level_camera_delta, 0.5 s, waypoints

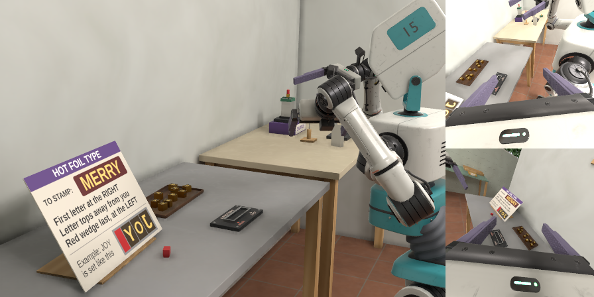R 285 244 1871, -89 22 -39, -44 -26 86, 128. L 257 309 1491, 1 52 85, 100 -2 -1, 128. Base. Camera 644, 0 23 97, 100 -1 0

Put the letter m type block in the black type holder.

R498501503500500500500 L498501504500500500500 B550497437
